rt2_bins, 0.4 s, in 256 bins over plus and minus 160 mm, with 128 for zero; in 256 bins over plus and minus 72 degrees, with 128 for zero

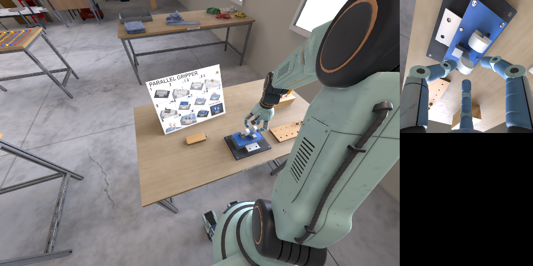R 353 -221 125, 1 -5 -100, 100 1 1, 43, tips 0 -27 147, 31 17 148, -23 13 147. Base. Camera 41 187 658, 55 -19 -81, -32 -95 0

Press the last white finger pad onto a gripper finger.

0 128 128 133 128 128 128 187 128 128 128 126 127 128 128 128 128 128 128 128
